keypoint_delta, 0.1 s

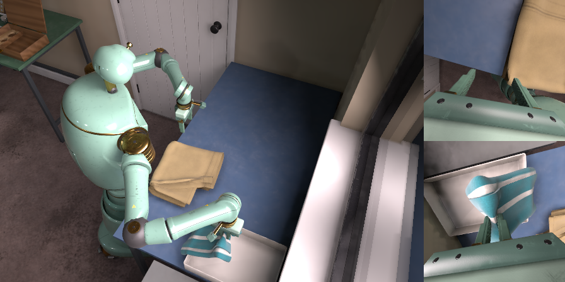R 48 1157 509, -1 100 0, -91 -1 41, 15. L -125 1188 1083, 0 100 -1, -34 0 -94, 81. Base. Camera 1338, 0 77 63, 100 0 0

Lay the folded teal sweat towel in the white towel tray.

R509510496497501502505501498 L500500500 B500500500
